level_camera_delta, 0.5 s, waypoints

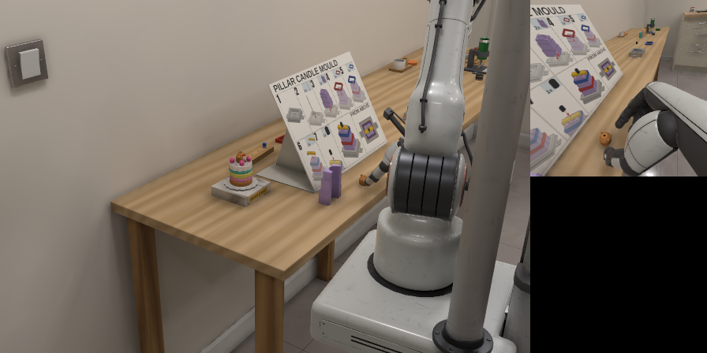R 292 708 1498, -55 78 29, 48 1 88, 25, tips 21 34 177, 21 100 179, 9 62 105, -14 57 94, -30 55 84. Base. Camera 744, 0 43 90, 100 0 0

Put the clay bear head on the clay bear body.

R481516512500500500499t500499500i500499500m500500499r500501500l500500499 B500500500
